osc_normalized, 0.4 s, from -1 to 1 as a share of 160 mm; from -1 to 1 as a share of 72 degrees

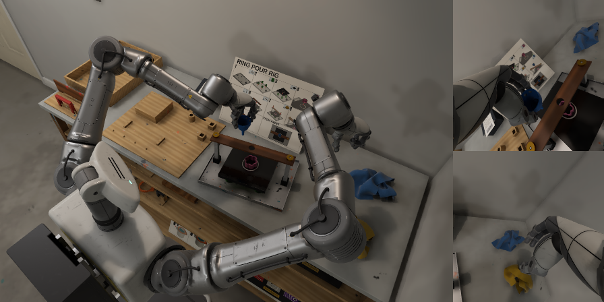R 691 -354 1202, 0 0 -100, 83 -56 0, 46, tips 14 20 134, 25 82 136, 7 82 135, -11 44 71. L 634 4 1127, 0 1 -100, -98 18 0, 47, tips 13 -18 134, 26 -81 136, 7 -81 135, -11 -47 60. Base. Camera -76 -501 2002, 49 41 -77, 63 -77 0

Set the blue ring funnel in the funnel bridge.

[0.000, -0.005, -0.001, 0.000, 0.000, 0.000, 0.12, 0.000, 0.000, 0.000, 0.000, 0.000, 0.000, 0.000, 0.000, 0.000, 0.000, 0.000, 0.000, -0.049, -0.299, -0.097, 0.002, -0.007, -0.002, 0.38, 0.000, 0.000, 0.000, 0.000, 0.000, 0.000, 0.000, 0.000, 0.000, 0.000, 0.000, 0.000, 0.000, 0.000, 0.000]
